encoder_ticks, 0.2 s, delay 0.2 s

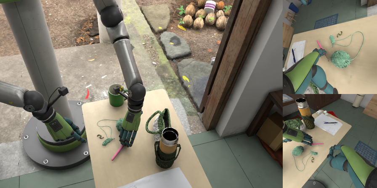R joints 46 19 -92 72 45 -35 71, 466 29 150, -35 38 -86, 94 14 -32, 0, tips 33 78 94, 29 110 121, 6 40 64, -10 38 59, -22 37 55. L joints 22 17 -27 42 44 -46 -65, 485 282 28, -10 34 -93, -51 79 34, 96, tips 15 35 108, 22 -129 108, 3 -129 108, -12 -129 106, -31 -125 84. Camera 1083 -15 1002, -59 33 -74, 45 89 4
2567,2268,1000,2866,2560,1648,2853,0,33,78,94,29,110,121,6,40,64,-10,38,59,-22,37,55,2297,2241,1742,2525,2546,1529,1312,96,15,35,108,22,-129,108,3,-129,108,-12,-129,106,-31,-125,84

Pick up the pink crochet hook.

2567,2268,1000,2865,2560,1648,2853,0,33,78,95,29,109,121,6,40,64,-10,38,59,-22,37,55,2301,2239,1739,2516,2541,1528,1314,74,18,13,123,16,-105,124,6,-44,77,-10,-40,70,-22,-38,63
